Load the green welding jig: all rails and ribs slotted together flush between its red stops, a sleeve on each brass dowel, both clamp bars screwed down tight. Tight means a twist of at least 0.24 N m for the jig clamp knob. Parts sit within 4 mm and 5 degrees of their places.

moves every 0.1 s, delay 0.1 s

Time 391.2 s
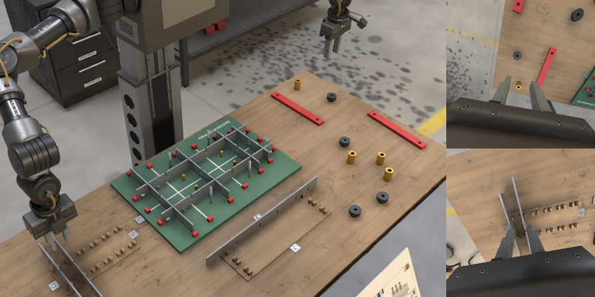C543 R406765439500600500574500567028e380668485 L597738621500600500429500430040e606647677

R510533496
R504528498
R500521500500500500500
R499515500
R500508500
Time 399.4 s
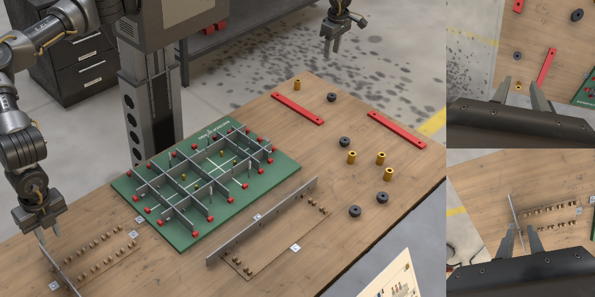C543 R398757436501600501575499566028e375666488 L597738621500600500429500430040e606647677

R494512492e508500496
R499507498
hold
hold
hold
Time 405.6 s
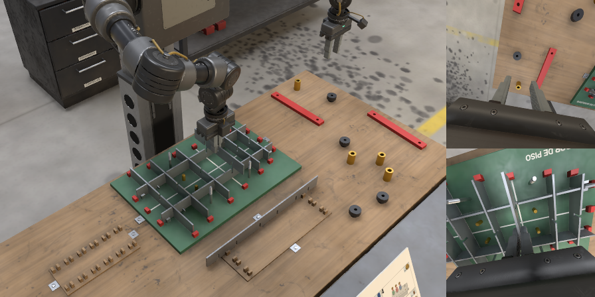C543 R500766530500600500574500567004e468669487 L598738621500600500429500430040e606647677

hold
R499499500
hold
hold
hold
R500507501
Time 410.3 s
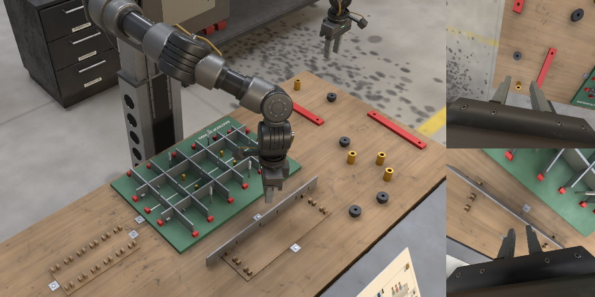C543 R536758475500600500491500600023e483663497 L597738621500600500429500430040e606647677

R500523501500470500500e504519502
R500526501500467500500e504521504
R500525501500468500500e504521505
R500522500500474500500e505520505
R500521500500480500500e505518506
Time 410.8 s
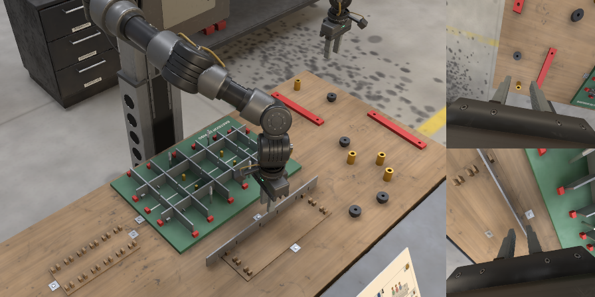C543 R536770476500600500444500583023e485673499 L598738621500600500429500430040e606647677

R501522500500488500500e505520507
R500522501e504520508
R499519500
R500512500499500499477
R500508500
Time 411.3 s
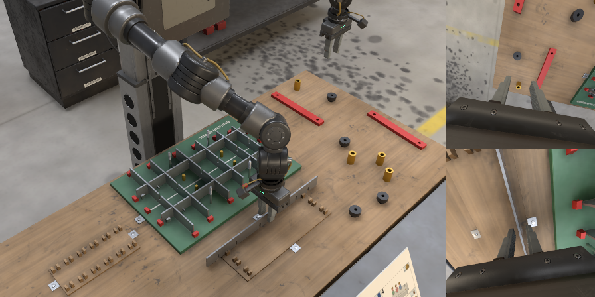C543 R536780476499600500433499574023e487682503 L598738621500600500429500430040e606647677

hold
hold
hold
hold
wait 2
R500489500
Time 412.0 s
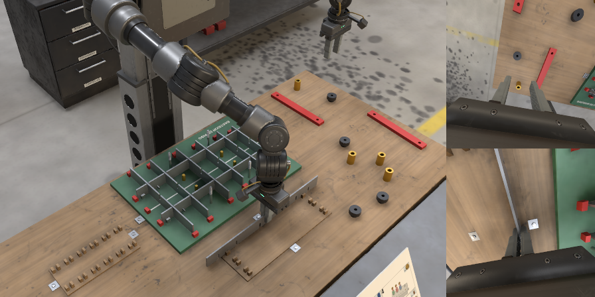C543 R536781476500600500433500574004e487682503 L598738621500600500429500430040e606647677

R500477500
R500458500500500500500
R497444503
R487444514
R475455527
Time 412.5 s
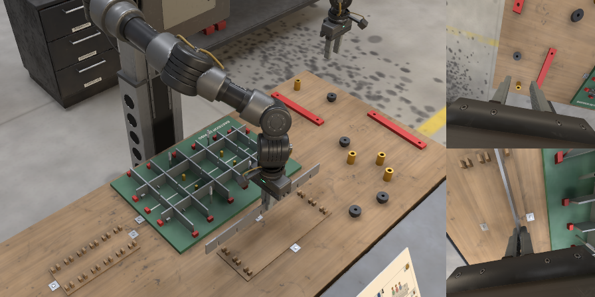C543 R534762477500600499433501574004e481666495 L598738621499600500429500430040e606647677

R464475538
R459489544
R455498548
R455499549
R455498549
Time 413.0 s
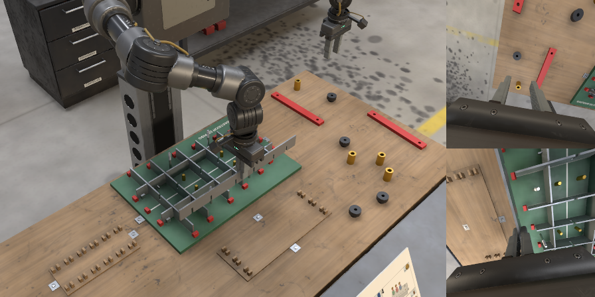C543 R515756498500600499433501574004e462660484 L598738621500600500429500430040e606647677

R455499549
R457502546
R461507542
R473515530
R483522519e503517501
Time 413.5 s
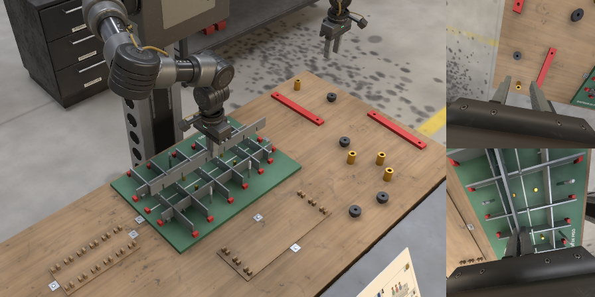C543 R495759519500600499433501574004e456664481 L597738621500600500429500430040e606647677

R492520509e503513501
R497513503
R500505501
hold
hold
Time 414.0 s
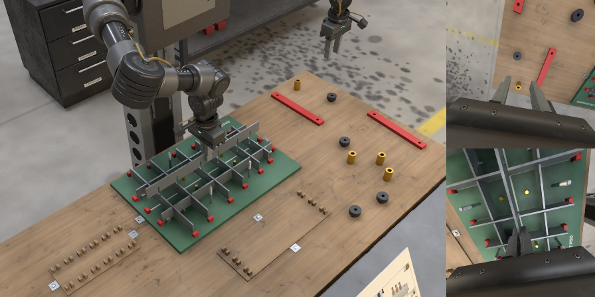C543 R494766521500600500433500574004e457668482 L598738621500600500429500430040e606647677

hold
hold
R500506501
R501514501
R500520501
R501519500
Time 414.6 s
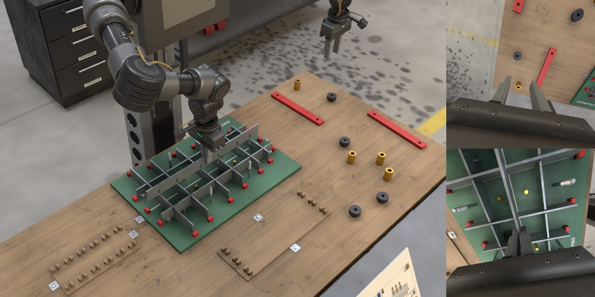C543 R494771521500600500433500574004e458673482 L598738621500600500429500430040e606647677

R499517500
R499514500
R499511500
R499509500
R499505500
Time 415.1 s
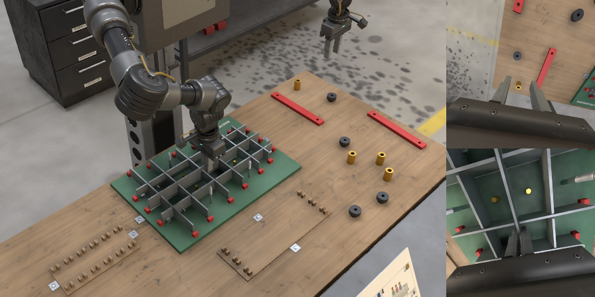C543 R494778521499600499433500574003e459678483 L598738621500600500429500430040e606647677

hold
R499499500
hold
hold
R499501500500500501514
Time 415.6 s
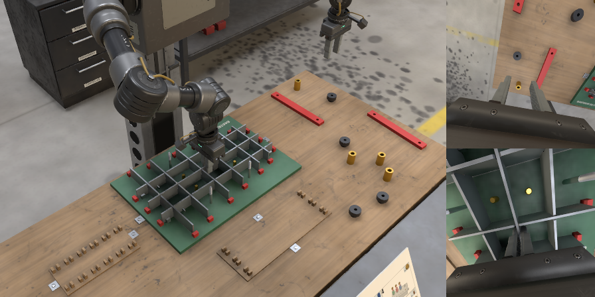C543 R494779521500600500433500574004e458679483 L598738621500600500429500430040e606647677

hold
hold
R500500500
hold
hold
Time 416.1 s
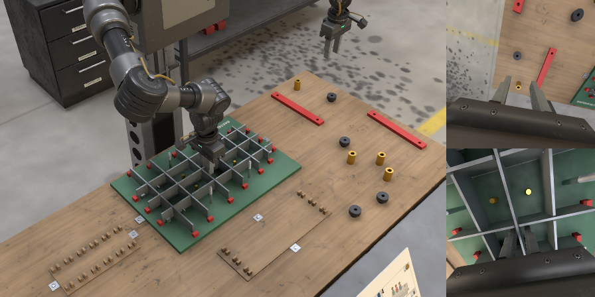C543 R494779521500600500433500574018e458679483 L598738621500600500429500430040e606647677

R500495500
R500485500
R500472500
R500459500
R500455500e498462496
